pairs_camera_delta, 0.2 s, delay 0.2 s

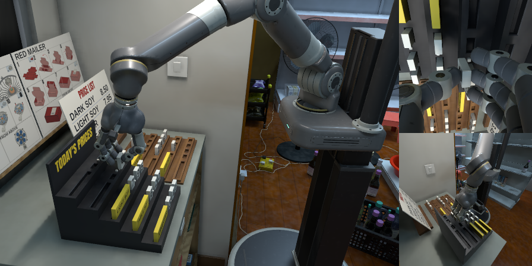R -229 62 955, -21 79 58, -96 -27 1, 9, tips 0 -17 175, 30 15 178, 0 15 178, -30 14 177. Base. Camera 1541, 4 -89 -46

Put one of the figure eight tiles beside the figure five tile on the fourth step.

position x=-20 y=+21 z=-13 rotation rx=-0.2 ry=-0.3 rz=+0.2 grip=-9 thumb thumb_x=+0 thumb_y=+2 thumb_z=-1 index index_x=+0 index_y=+0 index_z=-1 middle middle_x=+0 middle_y=-3 middle_z=-1 ring ring_x=+0 ring_y=+0 ring_z=+0 | base forward=+0 left=+0 turn_left=+0.0
